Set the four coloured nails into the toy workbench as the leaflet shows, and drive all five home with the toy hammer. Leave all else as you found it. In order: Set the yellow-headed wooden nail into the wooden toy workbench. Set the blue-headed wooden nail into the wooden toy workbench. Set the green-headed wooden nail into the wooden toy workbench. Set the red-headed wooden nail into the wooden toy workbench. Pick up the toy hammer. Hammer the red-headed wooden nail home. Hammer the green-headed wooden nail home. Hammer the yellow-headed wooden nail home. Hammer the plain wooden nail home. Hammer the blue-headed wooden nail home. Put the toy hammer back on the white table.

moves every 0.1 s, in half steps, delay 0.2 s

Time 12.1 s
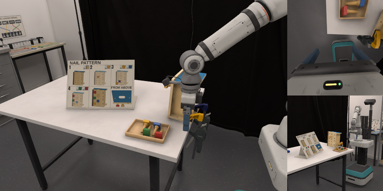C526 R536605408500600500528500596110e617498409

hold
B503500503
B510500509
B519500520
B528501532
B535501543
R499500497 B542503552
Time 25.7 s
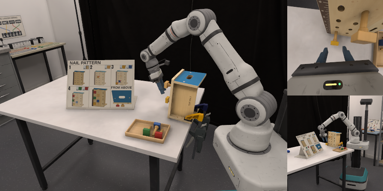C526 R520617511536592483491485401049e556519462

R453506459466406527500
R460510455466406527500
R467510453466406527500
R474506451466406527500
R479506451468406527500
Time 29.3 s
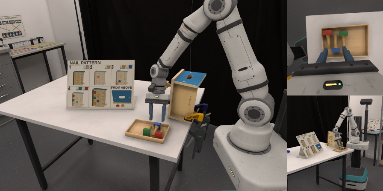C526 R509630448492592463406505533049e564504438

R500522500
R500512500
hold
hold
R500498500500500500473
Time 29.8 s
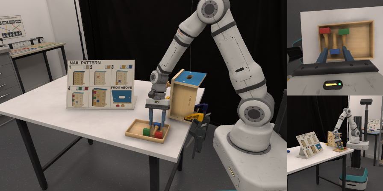C526 R509636448492592463406505533049e560506440

hold
hold
hold
hold
hold
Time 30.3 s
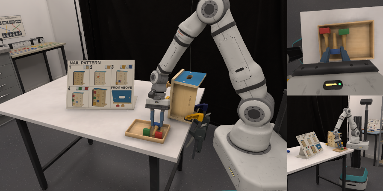C526 R509636448492592463406505533033e560506440

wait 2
R500484500
R499466502501502498500
R495438515498510493500
R489420532496524486500
R483418551495548471500
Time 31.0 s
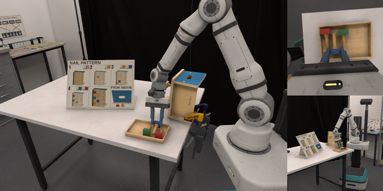C526 R508631448492593463406506535032e564504438

R483428564495570458500
R489452559499584453500
R499474546503590453500
R507490536506590451500
R508496534508590452500
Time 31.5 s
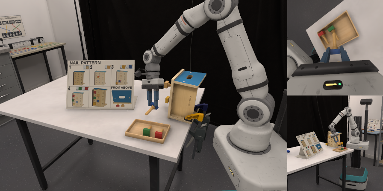C526 R505613463502593464455533583032e566504440

R508498534511592455500
R510498533513592456500
R510500533515592456500
R508500534516592457500
R508502532518592458500
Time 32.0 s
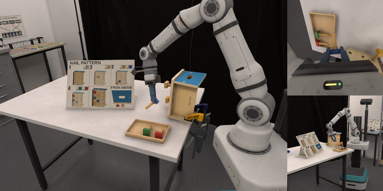C526 R507612471511594467537527589032e563506444

R511504531520592458500
R511504531522592459500
R513506532523592461500
R513506532527592463500
R513508530527592463500
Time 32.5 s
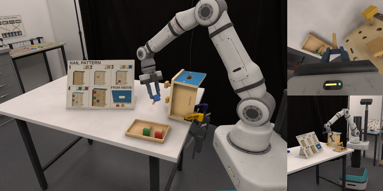C526 R509613480521593471595487528032e559509448

R511508531529592463500
R513510532531590464500
R515510530532590467500
R515510532534590467500
R515510532537590466500
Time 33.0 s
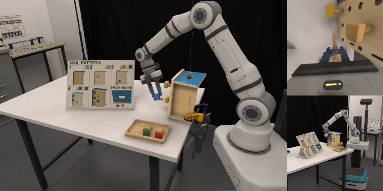C526 R513615489530592475572461443032e557513452

R513510532538590468500
R514510528537586470500
R514510528537578472500
R513508525534568475500
R510506520527558482500
